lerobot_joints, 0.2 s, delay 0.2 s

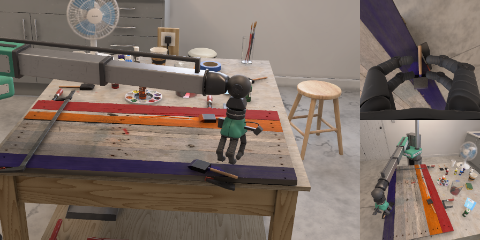R joints -33 279 300 -5 -91 102, 945 558 88, 3 -9 -100, 36 -93 9, 23, tips 18 -19 131, 18 19 130, -18 20 131, -18 -20 131. Torso joints 783. Camera 1855 -496 874, -67 61 -42, 67 75 3
{"j1.pos": -33.2, "j2.pos": 279.2, "j3.pos": 300.0, "j4.pos": -5.2, "j5.pos": -91.1, "j6.pos": 101.9, "grip.pos": 18, "thumb_x.pos": 18.2, "thumb_y.pos": -19.4, "thumb_z.pos": 130.6, "index_x.pos": 18.4, "index_y.pos": 19.4, "index_z.pos": 130.3, "middle_x.pos": -18.4, "middle_y.pos": 19.6, "middle_z.pos": 130.6, "ring_x.pos": -18.4, "ring_y.pos": -19.5, "ring_z.pos": 130.6, "t1.pos": 782.8}

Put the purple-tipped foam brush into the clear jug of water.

{"j1.pos": -33.2, "j2.pos": 279.0, "j3.pos": 300.0, "j4.pos": -5.2, "j5.pos": -91.1, "j6.pos": 101.9, "grip.pos": 18, "thumb_x.pos": 18.2, "thumb_y.pos": -19.4, "thumb_z.pos": 130.6, "index_x.pos": 18.4, "index_y.pos": 19.6, "index_z.pos": 130.5, "middle_x.pos": -18.4, "middle_y.pos": 20.0, "middle_z.pos": 130.5, "ring_x.pos": -18.4, "ring_y.pos": -19.1, "ring_z.pos": 130.8, "t1.pos": 735.9}
